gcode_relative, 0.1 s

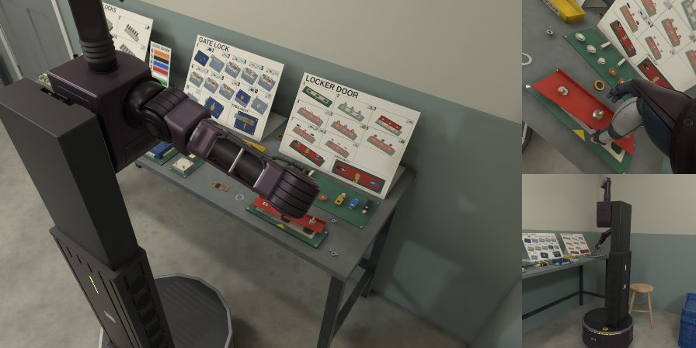R 339 -319 867, -18 2 -98, 97 14 -18, 67, tips 13 -1 105, 20 79 106, 5 79 105, -8 34 56, -18 33 50. Base. Camera -411 -749 1803, 59 43 -68, 58 -81 0

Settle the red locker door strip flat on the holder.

G91 G1 X-0.1 Y0.3 Z-1.3 A0.0 B0.0 C0.0 S67.3
